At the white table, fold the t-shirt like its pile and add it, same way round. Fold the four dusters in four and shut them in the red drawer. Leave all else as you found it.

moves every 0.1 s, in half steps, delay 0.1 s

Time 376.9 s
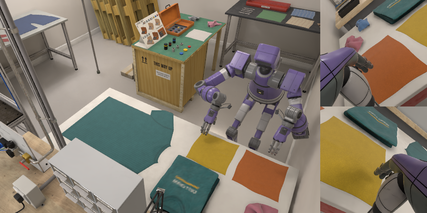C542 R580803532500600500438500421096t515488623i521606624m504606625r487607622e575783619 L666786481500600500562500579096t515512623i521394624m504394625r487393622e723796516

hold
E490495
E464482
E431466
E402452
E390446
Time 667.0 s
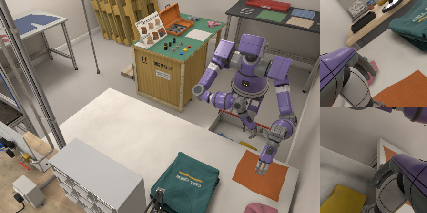C542 R639799519500600500564499423046t515516624i521577625m504577625r487578622e565764582 L632785442490599486555517582057t515489625i521417625m504417625r487417622e697772518

R433470506501520502500t500498500i500502500m500502500r500502500
R430476506502520499500e459480529
R435480505502518499500t500498500i500501500m500502500r501502500
R447486503500514500500m500501500
R462492502501510502500
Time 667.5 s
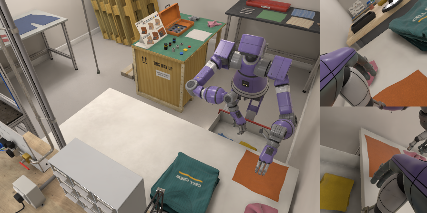C542 R620791521501600500547500412051t515514624i521579625m504580625r488580622e553759592 L632785442491599486555517582057t515489625i521417625m504417625r487417622e697772518

R480496501501506502500
hold
hold
hold
R503502489500502500500 L506502499
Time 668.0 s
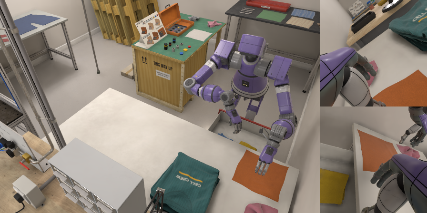C542 R616790522500600500544500410052t515514624i521580625m504580625r488581622e551758593 L632785442491599486555517582057t515489625i521417625m504417625r487417622e697772518

R504502478500506500500t500499500i500501500m500501500 L512504496502498499500
R506502465500512500500 L520506494
R508502455500516500500i500502500r500501500 L526508493504498498500
R510504447500520500500 L530510493
R510506442500520500500t501499500m500501500 L532512492504498498500
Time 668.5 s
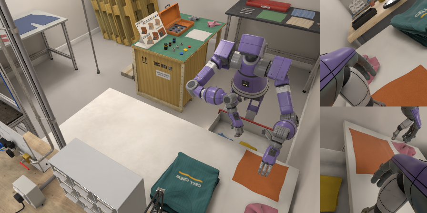C542 R618791511500600500533500406054t514513624i521581625m504581625r488581622e557759586 L638787440492599488554515583057t515489625i521417625m504417625r487417622e700772518

R510508442498520501500 L532514492504498498500
R508508443498520501500t500499500i500501500m500501500r500501500 L530514493504498498500
R508510443498520501500t500499500 L531516495504498498500
R508512443498520501500t500499500m500501500r500502500 L532518496505500497500
R508512443499520498500t500499500 L534520495
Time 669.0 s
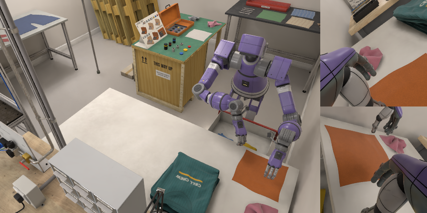C542 R620794496500600501515501401056t515512624i521582625m504582625r488583622e568759576 L646791439494599491553511584057t515489625i521417625m504417625r487417622e704772519

R506512444499522498500 L533520494504498498500
R506514443498524501500e544488467 L532520496505496497500
R505516438498526501500e545476462 L535520497504496495500
R506518435498526501500e547464457 L540520499504498495500
R505520434498528501500e553456456 L541524501505498497500
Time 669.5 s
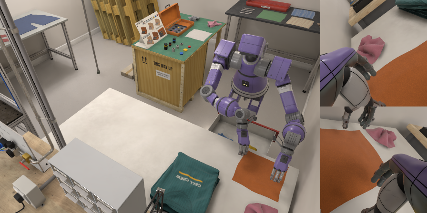C542 R622797481501600501494501400057t515511624i521582625m504583625r488584622e577756568 L655796438497600494552506585057t515489625i521417625m504417625r487417622e708772520

R504522436498528501500e560456459 L538526500505498497500
R503526442498528501500e569460463 L536528499505498497500
R500530454498528501500e570474474 L528532501505498497500
R501530468497526499500e567490482 L518534499504498498500
R500536484498516501500e550506496 L509540500504498498500
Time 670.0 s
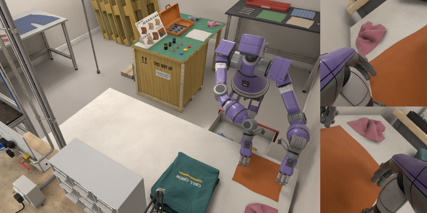C542 R622805466500600501467501406057t515511624i521582625m504583625r488584622e598746557 L664805438499600499550501586057t515489625i521417625m504417625r487417622e712772522

R500542496e534514500 L503544501
R500540500 L498538501
R500530500 L498528501
L500516500
R501510502
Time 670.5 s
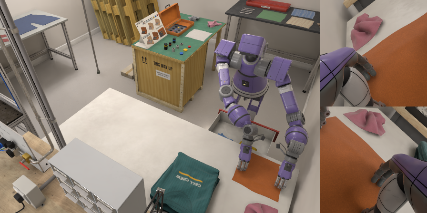C542 R622812465500600500465500406057t514511624i521582625m504583625r488584622e604748557 L664812438500600500550500587057t515489625i521417625m504418625r487417622e711774523

hold
Rt501499500
Rt501501500i500498500m500498500r500497500 Lt500498500i500502500m500501500r500502500
Rt501506500i500497500m500499500r500494500 Lt501494500i500504500r500506500
Rt501512499i500494500m500497500 Lt501487499i499507500m500503500
Rt502517498i500491500m500496500r500496500 Lt501481497i499509499m500505499
Rt502517498i500491499m500495500r500497500 Lt501482497i500509499m500506499r500503500
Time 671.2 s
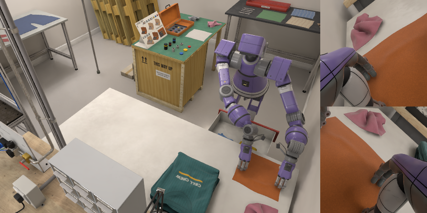C542 R623812466500600500465500406052t514514624i521580625m504582625r488579622e604748557 L664812438500600500550500587052t515486625i521420625m504419625r487422622e711774523

Rt501512498i500492499m500494500r500495500 Li500508499m500507500r500506500
Rt500503500m500495500r500494500 Lt500499501r500507500
R496508502502502499500t499499501m500496500r500494500 Lt500503501r500506500
Rt499496502i500499501m500497501r500496500 Lt499504502i500501501m500502501r500505500
Rm500499501 Lt500504501r500502500
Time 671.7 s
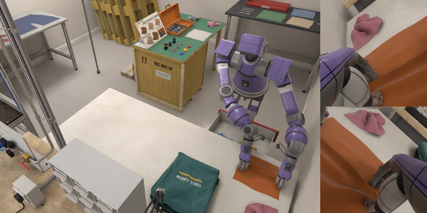C542 R623812465499600499465499406028t516530622i521571624m504575624r488571622e604748558 L664812438499600499550501587027t516471623i521430624m504427624r487430622e711774524

Rt499492502i500502501m500500501r500502500 Lt500506501i500498501m500499501r500497500
Rt499490501i500504500m500502500r500506500 Lt500509501i500495500m500497500r500493500
Rt499489501i500505500r500506500 Lt499509501i500494500m500496500r500493500
Rt500489501i500505501m500502501 Lt499508501m500496501
Rt500490501i499504501m500502501 Lt499508501i500496501
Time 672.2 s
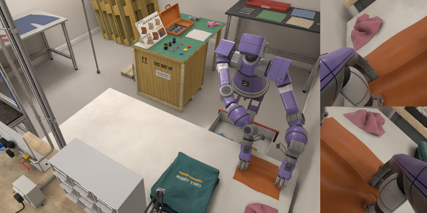C542 R622812465500600500464499407036t515524624i521574625m504575625r488575622e604748557 L664812438499600500550501587037t515477624i521426625m504425625r487425622e711774524

Rt500490501i499503500 Lt500508501m500498501
R498510501 Lt500507501m500497501
Rt500502500i500498500m501500500r500495500 Lt500499500i500501500m500499500r500504500
Rt500509499i500493500m500498500r500493500 Lt501491499i500504499m500502500r500506500
Rt501516498i500490499m500496500 Lt501485498i500507499m500504500
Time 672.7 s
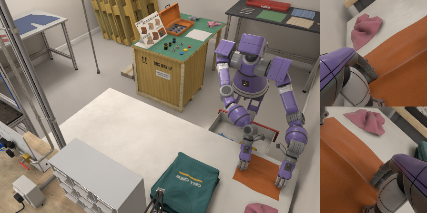C542 R622812465500600500464500407043t515518624i521576625m504575625r488575622e605748557 L664812438500600500550501587043t515483625i521424626m504424625r487425622e711774524

Rt501518496i500490498m500496499 Lt502481496i500509498m500505499
Rt501515497i500491498m500495499r500498500 Lt501485497i500508499m500505499r500502500
Rt500506499m500496500r500497500 Li500506499m500504500r500503500
Rt500499501i500498500r500496500 Lt500500501i500503500r500504500
Rt500498501i500498500m500498501r500496500 Lt500500501i500503500m500503500r500504500
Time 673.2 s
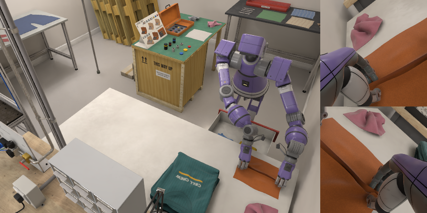C542 R623813465500600499464499407014t516537621i521565624m504569624r488568622e605748557 L664813438499600500550501587015t516462621i521434624m504431624r487431622e711774524

Rt500497501i500499501 Lt499502501m500502501r500504500
Rt500503500i500496500m500498501r500498500 Lt500496499i500504500m500503500
Rt500505499i500495499m500497500r500498500 Li500504500m500503500r500503500
Rt501508498i500493499m500496500r500498500 Lt501493498i500505499m500503500
Rt501507498i500494499m500496500r500497500 Lt500494498i500505499m500503500r500502500
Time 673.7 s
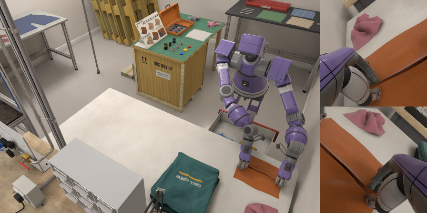C542 R623813465500600499464499407011t516538622i521562624m504565624r488563622e605748558 L664813438499600499550501587009t516461621i521438624m504436624r487437622e711774524

Rt500506498 Lt500495499i499504499r500502500
Rt500505499i499495499m500498500r500497500 Lt500496499i499504499m500502500r500502500
Rm500498500 Lt500496499i500504499m500502500r500502500
Rt500505499m500497500r500498500 Li500504499r500502500
Rt500506498i500494498r500498500 Lt500495498m500502500
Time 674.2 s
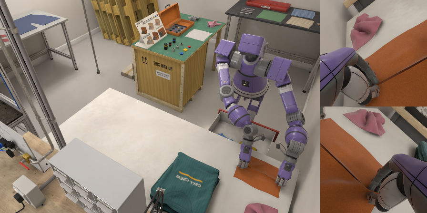C542 R623813465500600499464499407002t516543621i520558624m504560624r488558622e605748558 L664813438499600500550501587001t516457621i521441623m504439623r487441622e711774524

Ri500493498m500497499r499498500 Li500505499m500502500
Rt501507497 Lr500501500
Rr500499500 Lm500502500
Lt500495499m500502500r500501500
Rt500507498 Li499505499m500502500r500501500
Lt500494499m500502500r500501500
Lt501493498i500506499m500503500r500502500
Ri500492498m500497500r500499500 Li500507498m500503499
Rt500508497 Lt501492497m500504499r500502500
Li499508498r500502500
Rm500497499r500499500
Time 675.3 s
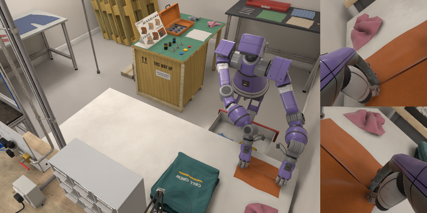C542 R623812465500600499464499407001t516542622i521558625m504559625r488556622e604748558 L664812438499600500550501587000t516456622i521442625m504442624r487445622e711774524

hold
Rt500509497 Lt501491496i500508497m500503499r500501500
Ri499492498m500497499r500499500 L503508501
R498502501 L503502501
R498496501i499491497 L501496502
R498490501t501510496m501496499r500499499 L500490500
R498484501 L500484500
R498482501r500499500 L500482500
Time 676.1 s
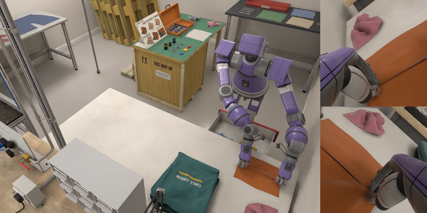C542 R622811465500600500464500407000t516542622i521557625m504558625r488554621e603748557 L664811438500600500550500587000t516456621i521443625m504445624r487446622e712774523

R500484500i500491497 L502482499
R500484500 L502484499
R498484501 L500484500
R498478501t500511496 L498478501
R496472502500502500500 L496472502500502500500
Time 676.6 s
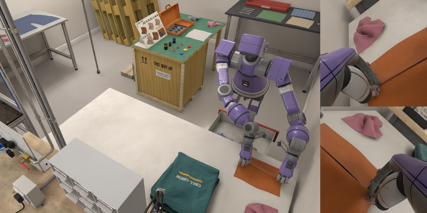C542 R622807465500600500464500407000t517542622i521557625m505558625r488553622e601746557 L665807438500600500550500587000t516456621i521443625m504445624r487446622e712773522

R493460504500506500500 L493462504
R488452507500508500500i499490497m500496499r500499500 L489452506500502500500
R481444508500508500500m500496498e465472498 L481442508498502501500
R477442512498508501500e457470500 L474440511498502501500
R466442516496510502500t500512495i499490496m500495498e448464505 L467442515496504502500
